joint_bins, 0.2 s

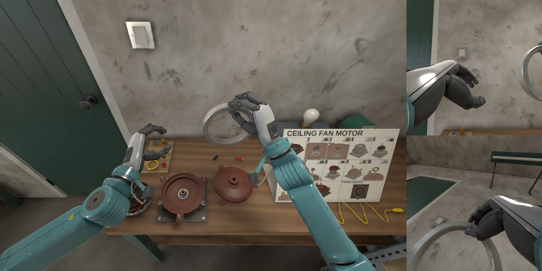R joints 14 20 -19 121 -26 6 57, 499 -83 402, 79 62 -5, 7 0 100, 8, tips 16 32 124, 23 54 124, 4 56 124. L joints 17 43 -43 133 -42 -45 111, 482 119 293, 72 -56 -41, -65 -33 -69, 36, tips 15 -21 124, 21 -72 125, 4 -72 125. Torso joints 349. Base. Head 0 43. Camera 137 0 630, 73 0 -68, 0 -100 0

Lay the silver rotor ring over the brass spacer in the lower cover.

128 128 128 128 128 128 128 0 128 128 128 128 128 128 128 128 128 120 110 121 116 80 144 133 96 128 128 128 128 128 128 128 128 128 128 128 128 128 128 128
